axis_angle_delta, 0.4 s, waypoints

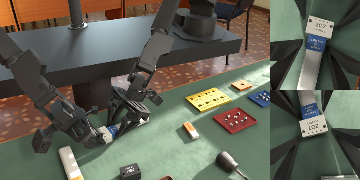R 413 -69 19, -10 50 -86, 98 22 2, 66. L 402 -9 17, 13 -50 -86, -97 -22 -1, 49. Camera 921 -140 514, -78 29 -56, 35 94 -1

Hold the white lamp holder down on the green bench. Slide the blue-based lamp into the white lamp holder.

right position: -0.3 0.0 0.0; rotation: 0.10 0.81 -0.58 0.8; gripper: 6.6
left position: 0.0 0.2 -0.1; rotation: 0.90 0.03 0.43 0.3; gripper: 6.6
